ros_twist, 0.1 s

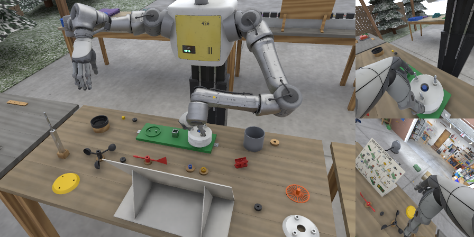R 566 -301 413, 0 0 -100, 97 26 0, 104, tips 9 -10 133, 25 112 135, 6 113 135, -11 113 131. L 398 55 105, -35 20 -91, 44 90 2, 60, tips 10 1 134, 16 -103 135, 7 -47 80, -11 -44 70. Base. Camera 1284 326 847, -75 -30 -59, -32 94 -7

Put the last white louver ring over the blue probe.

right_twist: {linear: {x: 0.000, y: 0.000, z: 0.000}, angular: {x: 0.00, y: 0.00, z: 0.00}}
right_gripper: {position: 0.104}
right_thumb: {thumb_x: 0.000, thumb_y: 0.000, thumb_z: 0.000}
right_index: {index_x: 0.000, index_y: 0.000, index_z: 0.000}
right_middle: {middle_x: 0.000, middle_y: 0.000, middle_z: 0.000}
right_ring: {ring_x: 0.000, ring_y: 0.000, ring_z: 0.000}
left_twist: {linear: {x: 0.047, y: -0.023, z: 0.115}, angular: {x: 0.00, y: 0.00, z: 0.00}}
left_gripper: {position: 0.060}
left_thumb: {thumb_x: 0.000, thumb_y: 0.000, thumb_z: 0.000}
left_index: {index_x: 0.000, index_y: 0.000, index_z: 0.000}
left_middle: {middle_x: 0.000, middle_y: 0.000, middle_z: 0.000}
left_ring: {ring_x: 0.000, ring_y: 0.002, ring_z: 0.010}
cmd_vel: {linear: {x: 0.000, y: 0.000}, angular: {z: 0.00}}
